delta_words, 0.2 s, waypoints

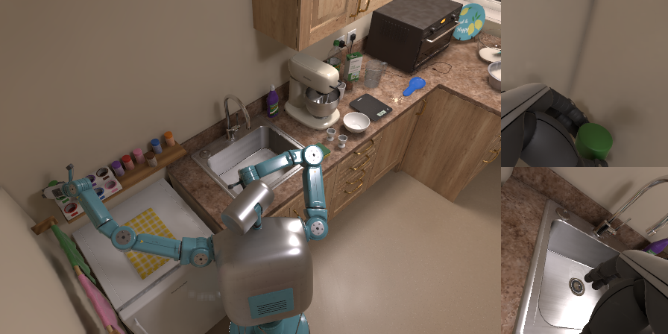R -111 1325 1046, 0 100 0, -20 0 98, 96, tips 15 -12 123, 21 106 124, 4 106 125. L -936 1189 974, -47 54 70, 83 0 56, 35, tips 15 -21 124, 21 -71 125, 4 -71 125. Base. Camera 2399, -5 75 66, 100 6 0

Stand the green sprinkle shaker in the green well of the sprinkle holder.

R right 0 L down 5 close 15t501486497i500508498m500505498 B500500500
